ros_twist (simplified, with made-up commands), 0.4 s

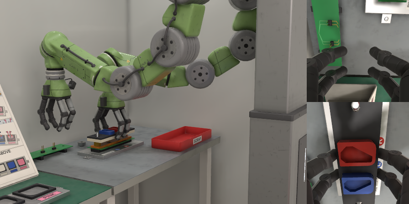R 485 0 58, 0 -1 -100, -100 0 0, 54, tips 18 -35 146, 18 35 146, -18 35 146, -18 -35 146. L 554 196 114, 0 0 -100, -100 0 0, 33, tips 18 25 146, 18 -24 146, -18 -25 147, -18 25 146. Base. Camera -468 1256 407, 52 -84 -15, -85 -53 0

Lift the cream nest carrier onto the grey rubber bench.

right_twist: {linear: {x: 0.000, y: 0.000, z: 0.023}, angular: {x: 0.00, y: 0.00, z: 0.00}}
right_gripper: {position: 0.038}
right_thumb: {thumb_x: 0.000, thumb_y: 0.011, thumb_z: -0.003}
right_index: {index_x: 0.000, index_y: -0.017, index_z: -0.008}
right_middle: {middle_x: 0.000, middle_y: -0.017, middle_z: -0.008}
right_ring: {ring_x: 0.000, ring_y: 0.019, ring_z: -0.008}
left_twist: {linear: {x: 0.000, y: 0.000, z: 0.000}, angular: {x: 0.00, y: 0.00, z: 0.00}}
left_gripper: {position: 0.033}
left_thumb: {thumb_x: 0.000, thumb_y: 0.000, thumb_z: 0.000}
left_index: {index_x: 0.000, index_y: 0.000, index_z: 0.000}
left_middle: {middle_x: 0.000, middle_y: 0.000, middle_z: 0.000}
left_ring: {ring_x: 0.000, ring_y: 0.000, ring_z: 0.000}
cmd_vel: {linear: {x: 0.000, y: 0.000}, angular: {z: 0.000}}
